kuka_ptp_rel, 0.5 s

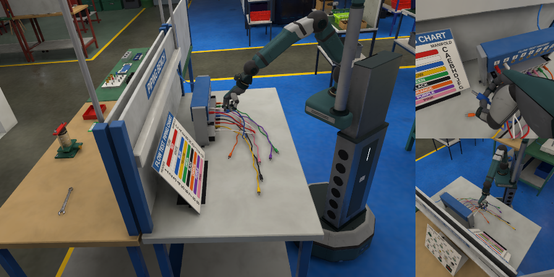R joints -69 27 97 24 73, 249 601 222, -44 46 -77, 90 22 -38, 1, tips 18 35 106, 18 57 108, 6 44 63. Torso joints 680. Base. Camera -842 1355 964, 72 -41 -55, -54 -84 -9

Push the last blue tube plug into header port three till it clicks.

PTP_REL {A1 7.76, A2 0.78, A3 -2.31, A4 7.07, A5 11.51}
GRIP(0.0)
